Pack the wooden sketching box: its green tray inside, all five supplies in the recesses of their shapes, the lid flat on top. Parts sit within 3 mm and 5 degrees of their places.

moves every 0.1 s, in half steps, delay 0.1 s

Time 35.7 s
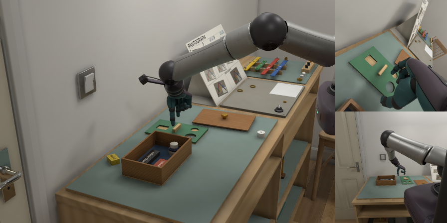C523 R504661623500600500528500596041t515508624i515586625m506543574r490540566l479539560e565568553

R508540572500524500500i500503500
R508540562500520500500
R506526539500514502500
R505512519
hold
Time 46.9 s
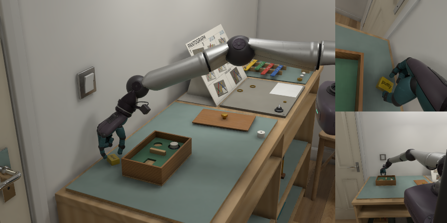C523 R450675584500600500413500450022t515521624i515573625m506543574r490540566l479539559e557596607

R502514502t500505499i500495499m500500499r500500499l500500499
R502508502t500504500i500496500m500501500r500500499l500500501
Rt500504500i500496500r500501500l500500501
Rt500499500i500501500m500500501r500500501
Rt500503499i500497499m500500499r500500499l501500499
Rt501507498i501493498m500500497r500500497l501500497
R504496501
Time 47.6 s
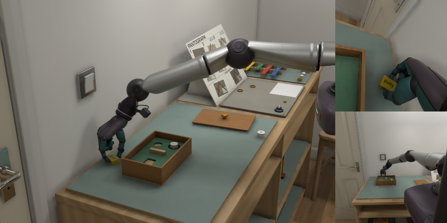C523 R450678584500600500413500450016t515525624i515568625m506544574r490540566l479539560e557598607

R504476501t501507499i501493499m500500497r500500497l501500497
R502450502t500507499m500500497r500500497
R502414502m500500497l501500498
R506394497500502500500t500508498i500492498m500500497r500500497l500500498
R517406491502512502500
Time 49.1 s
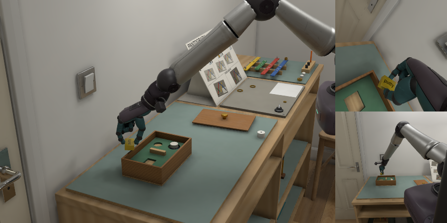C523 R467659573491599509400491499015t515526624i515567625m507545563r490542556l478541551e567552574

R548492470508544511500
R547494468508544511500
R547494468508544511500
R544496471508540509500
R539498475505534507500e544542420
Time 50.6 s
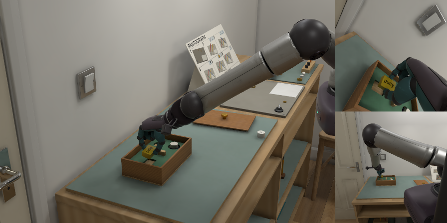C523 R482662564487597521414479546015t515526624i515567625m507545563r490543556l478542551e585567525

R502522502
R502510500496498503500
R500506498492498503500
R502502502485496507500
R505502507479496507500
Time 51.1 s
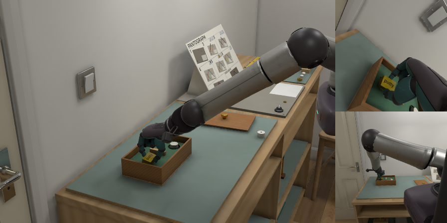C523 R482667564486597519414479546015t515526624i515567625m507545563r490543556l478542551e584571524

R507504507480496503500
R505504503485498494500
R499504504485500480500
R493502507483500472500
R493498507486500476500
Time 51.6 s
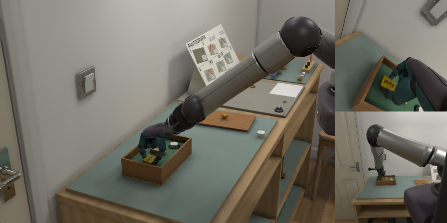C523 R483669564487599506413486547015t515527624i515567625m507545563r490543556l478542551e580564532

R497496505
hold
hold
hold
Rt501505499i501494498
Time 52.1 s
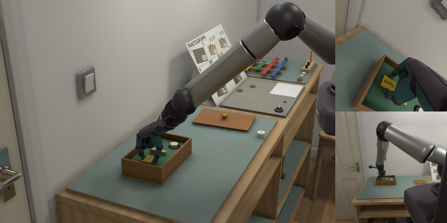C523 R482669564498600500412498547015t515527624i515567625m507545563r490543556l478542551e574559544

R502500502t500502500i500498500
R502498502t500499500i500501500
R502494502t500498500i500502500
R502476502
R507458503500502500500
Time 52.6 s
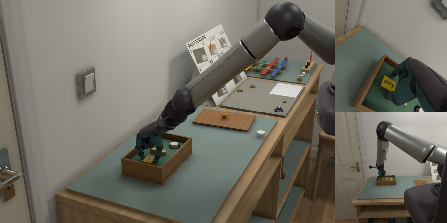C523 R482669564498600500412498547017t515525624i515569625m507545563r490543556l478542551e574559544

R522432513500512500500t500499500i500501500m500499503r500498502l500499502
R542422523500522500500t500498500i500502500m500500506r500499504
R574442541500530500500m500500506r500498507l501498505
R598474557500530500500t501498500i500502500m500500506r500500504l501499503
R614502566500530498500m500499505r500500503
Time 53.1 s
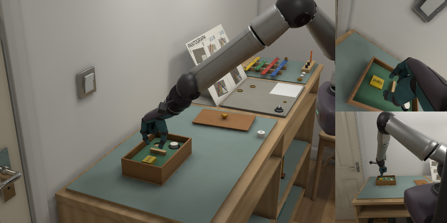C523 R488657568498600500417498556020t515523624i515571625m507545568r490542560l478541554e581549543

R617512570500530498500t500498500i499502500m500499504r500500502l500500502
R617514570500528498500i500501500
R619516570500528500500i500501500r500500502
R619514570500528500500r500500502l500500502
R619514570500528500500t500499500i500501500
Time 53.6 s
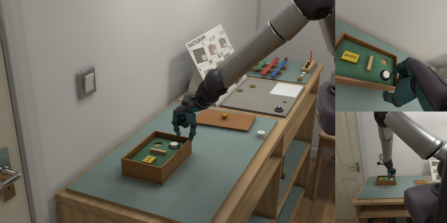C523 R513659583498600500432499573023t515521624i515573625m507543574r490541564l478540557e591544538

R619514570500528498500r500499501
R619516570500528498500t500499500l501499501
R619516570500528498500i500501500
R619516570500528498500t500499500
R619514570500528498500
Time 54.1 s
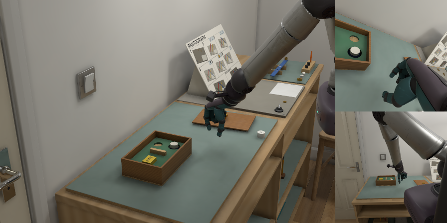C523 R538662598499600500449499586024t515520624i515574625m507543574r490541566l479539560e595543535

R617516570500528500500t500498500i500501500
R616518568500528500500
R614520566500528500500
R608522564500526498500
R599524559500524498500i500501500
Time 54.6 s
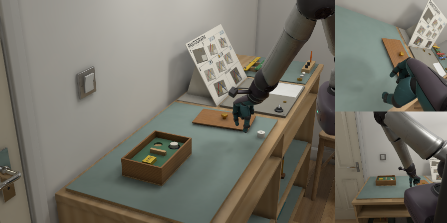C523 R564666614499600500469500595027t515518624i515575625m507543574r490540566l479539560e591544538

R587524551500520498500e448532529
R574522543500518498500e452534526
R549514526e466524518
R524506512500506500500e484510511
Re496502503
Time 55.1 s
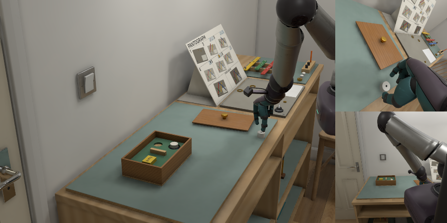C523 R581671624500600500483500599027t515518624i515576625m507543574r490540566l479539560e580550545

hold
hold
R502512502
R502522502t500505500i500495500m500500499r500500499l500500499
R502528502t500503500i500496500m500500501r500500501l500501500
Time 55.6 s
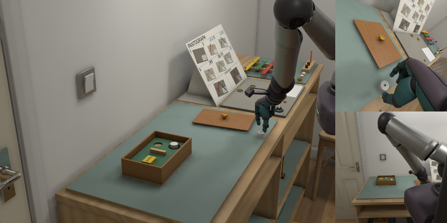C523 R582672624500600500484500599027t515518624i515576625m507543574r490540566l479539560e579551545

R502524502t500503500m499500500r500499500
R502520502t500503500i500497500m500500501r500500501l500500501
R502516502t500510500i500489500
Rt500510500
R502504502t500503500i500497500m500500499r500500499l500500499
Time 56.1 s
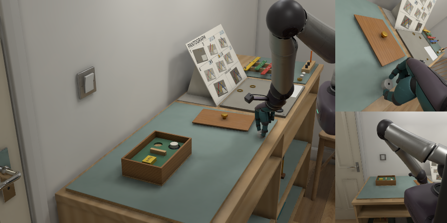C523 R582677624500600500484500599014t515526624i515567625m507543574r490540566l478539560e575557545

Rt501506498i501494498m500500497r500500497l501500497
hold
Rt501509498i501492498m500500497r500500497l501501497
Rm500500497r500500497
Rm500500497r500500497l500500498
R498490500i501492498m500500497r500500497l500500498
R489470498502500500500m500500497r500500497l500500498
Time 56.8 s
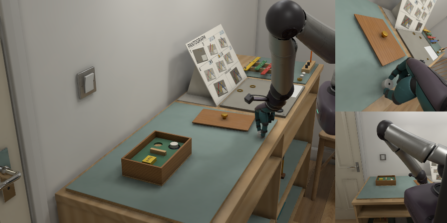C523 R582678624500600500484500599012t515528624i515566625m507544569r490540561l479540555e574558545

R470446491504500501500
R444428481506502501500m500500497r500501497l500501498
R421422472506504501500
R403424467508504501500
R393436465508504501500m500501498r499501499l500501498
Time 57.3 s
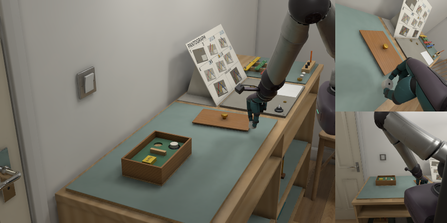C523 R571665621500600503486497599012t515528624i515566625m507544565r490541557l478541552e587547539

R387452464508504501500
R380470463508504501500
R376486461508504501500r500502499
R374498460508504501500
R374502460509502503500e467552485
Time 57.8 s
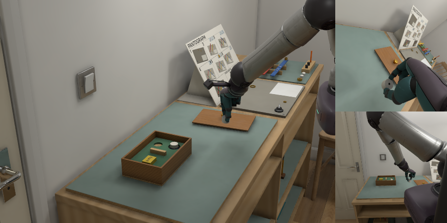C523 R545656613500600510489490599013t515528624i515566625m507545563r490543556l478542551e594549530

R376502459509502503500e464554492
R376500461507502503500e461556496
R376500461506504501500e457562499
R376502459506504501500e452566506
R376502459508504501500e448568515
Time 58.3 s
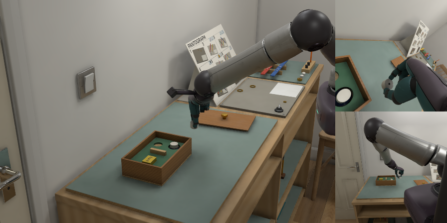C523 R517657603499599516491484598013t515528624i515566625m507545563r490543556l478542550e586561527

R376502459509504503500
R385500464507502503500
R402500469507502503500
R432500479
R464500488
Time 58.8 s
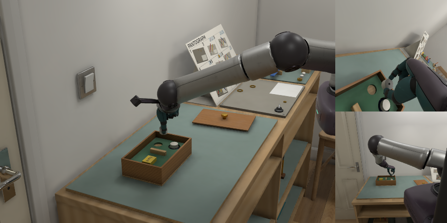C523 R491658595499598522494478597013t515528624i515566625m507545563r490543556l478542550e575576532

hold
hold
hold
R502516500
R502532500500500498500
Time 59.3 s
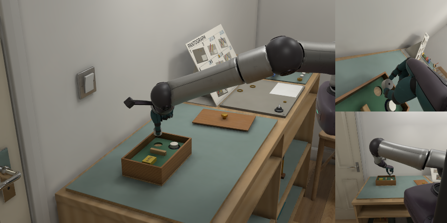C523 R488658594499597522494478597013t515528624i515566625m507545563r490543556l478542550e572579534

R502544500
R502540502
R502530502
R502520502
R504512499498500500500
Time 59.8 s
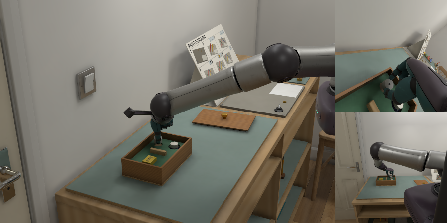C523 R488666594500597522494478597013t515528624i515566625m507545563r490543556l478542550e571584534

R504506497494500501500
R502502502484500501500
R501502508476500500500
R500502514469500499500
R500504514467500497500t499508498
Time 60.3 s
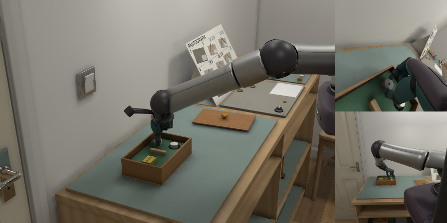C523 R488668594500599513494487599013t515528624i515566625m507545563r490543556l478542550e570582537

R502502510475500498500
R503500506488500500500
hold
hold
hold
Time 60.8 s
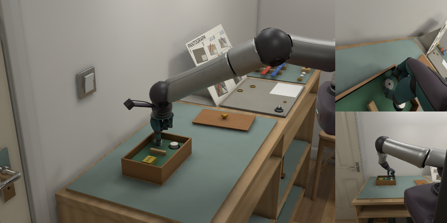C523 R488669595501600500494500600012t514528624i515566625m507545563r490543556l478542550e567576543

Rt501506499i501494499
R502500502t500502500i500498500
R502498502t500499500i500501500
R502494502t500497500i500502500
R502478502
R505458503t500501500i500499500
R517434516500502500500t500499500i500502500m500499504r500499502l500499501
R536422533500504500500t501497500i500503500m500499506r500498506l501498505
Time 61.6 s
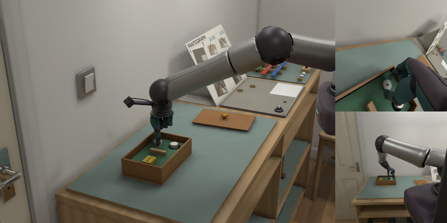C523 R488666595501600500494500600016t514525624i515568625m507545563r490543556l478542550e568574543

R562444559500504500500m499500506r500499504l500498504
R582476580500504500500t501497500i500502500m499500506r500497504l500500504
R594504592500504500500m500500505r500498504l500499504
R597512596500504500500i500501500m500499503l501499504
R599514595500504500500i500501500m500500502
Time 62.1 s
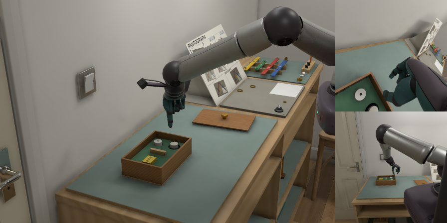C523 R501656607500600500497500600021t515522624i515572625m506543572r490540562l478540556e573561544

R599514595500504500500t500499500i500501500r500500502l501500502
R599514595500504500500i500501500m500501501
R598514593500504500500t500498500i500501500r500501501
R598514593502504500500
R598516593502504500500i500501500
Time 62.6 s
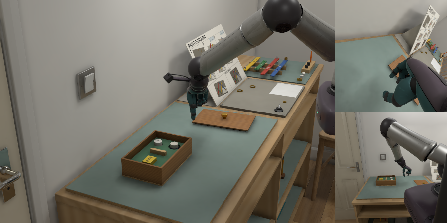C523 R522660629500600499500501600023t515521624i515573626m506544574r490540566l479539560e574554551

R596518594500504500500
R594520592500504500500t501499501i500501500
R589520587500504500500
R582522578500504502500t500499500
R572522567
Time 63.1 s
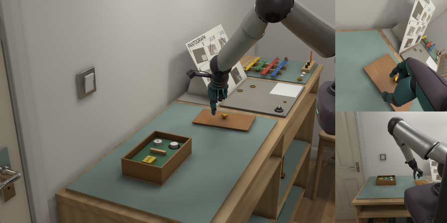C523 R542664649500600500503500600026t515519625i515575626m506544574r490540566l479539560e571551564

R560520557
R541514538502502500500
hold
hold
hold
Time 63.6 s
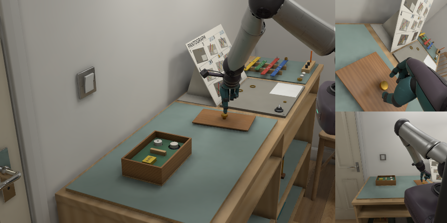C523 R553668660500600500505500600026t515519624i515575626m506544574r490540566l479539560e568551574

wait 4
R500500500
hold
hold
R502498500
hold
hold
R502512502t500504500i500496500l500500499
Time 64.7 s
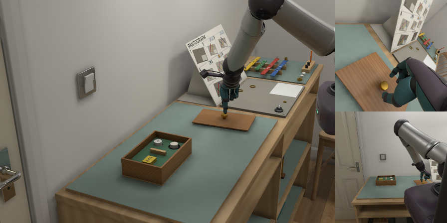C523 R553668660500600500505500600026t515519624i515575626m506544574r490540566l479539560e568551574

R502524502t501508499i501492499m500500497r500500498l500500498
R502530502498500500500t500502500i500497500m500499500r500500501l500500499
R502526502t500506499i500494499m500500499r500500499
R504522499t500508500i500491500m500500502r500500501l500500501
R504520499t500509500i500496500
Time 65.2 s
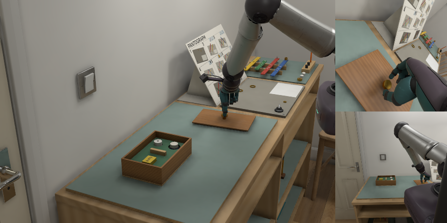C523 R553673660500600500505500600016t515525624i516568625m506543573r490540565l479539559e566554575

R504514499t500502501i500502501
Rt500499500i500497499
R502502502t500504499i501490498m500500498r500500499l501500499
Rt501509497i502486496m500500497r500500497l501500497
Rt501511496i502487496m500500497
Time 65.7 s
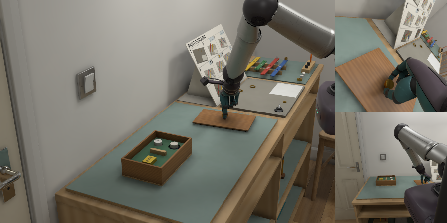C523 R553675660500600500505500600011t515528624i516564625m506544573r490540565l479539559e565557576

R500496500t501513496i501487496m500500497r500500497l501500497
R497480496500496500500i501488497m500500497r500500497
R492460489502492500500m500500497l500500498
R479436473502480500500m500500497r500500497l500500498
R468422455502468500500
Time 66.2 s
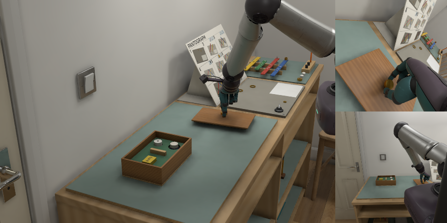C523 R552672659500600500502500600011t515528624i515563625m507544568r490540561l479539555e566554575

R456416442502460500500m500500497r500501497l500501498
R453418437502458500500
R449428433502458500500m500500497l500501498
R444442430502458500500m500501498r499501499l500501499
R439458425502456500500
